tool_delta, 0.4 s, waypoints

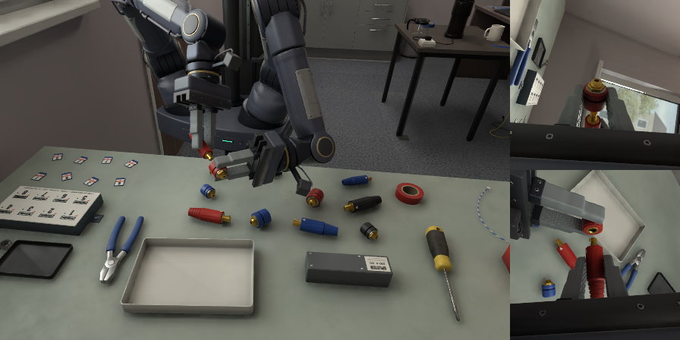R -98 350 586, 1 80 -60, -64 -46 -62, 20. L -62 375 535, -88 -8 -47, 19 -96 -19, 27. Camera 534, 1 58 82, 100 -1 0

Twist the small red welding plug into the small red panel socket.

R506500508496500496480 L500500500500500500473
